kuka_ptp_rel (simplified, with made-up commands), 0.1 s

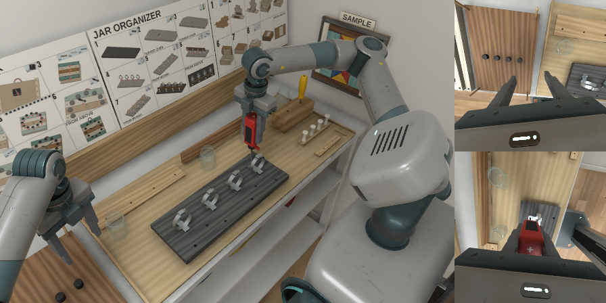R joints 108 45 -94 111 -75 94 -25, 549 -229 182, 1 -1 -100, -100 -2 -1, 42. L joints 101 57 -85 106 100 -102 64, 563 356 185, 0 0 -100, 26 -97 0, 77. Torso joints 617. Base. Camera 13 413 887, 52 -51 -68, -70 -71 0

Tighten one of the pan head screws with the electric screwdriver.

R: PTP_REL {A1 0.19, A2 -0.01, A3 0.21, A4 -0.01, A5 0.22, A6 0.25, A7 -0.43}
R: GRIP(31.5)
L: PTP_REL {A1 0.03, A2 0.08, A3 0.03, A4 0.13, A5 0.03, A6 0.00, A7 0.05}
